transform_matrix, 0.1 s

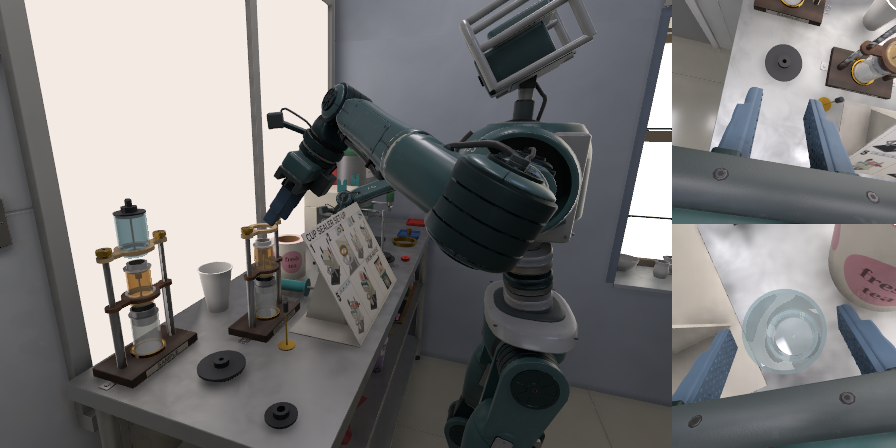R 567 -257 78, 14 55 -82, 97 -25 0, 84. L 419 331 363, 58 1 -81, 1 -100 0, 36. Base. Camera 113 872 508, 34 -91 -26, -94 -35 0
right matrix: 0.208 0.968 0.140 0.567 0.793 -0.251 0.555 -0.257 0.572 -0.004 -0.820 0.078; gripper: 0.084
left matrix: 0.812 0.005 0.583 0.419 0.002 -1.000 0.006 0.331 0.583 -0.004 -0.812 0.363; gripper: 0.036
base: 0.000 0.000 0.000

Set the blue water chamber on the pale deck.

right matrix: 0.201 0.970 0.135 0.567 0.795 -0.242 0.556 -0.257 0.572 -0.004 -0.820 0.078; gripper: 0.055
left matrix: 0.812 0.005 0.583 0.419 0.002 -1.000 0.006 0.332 0.583 -0.004 -0.812 0.363
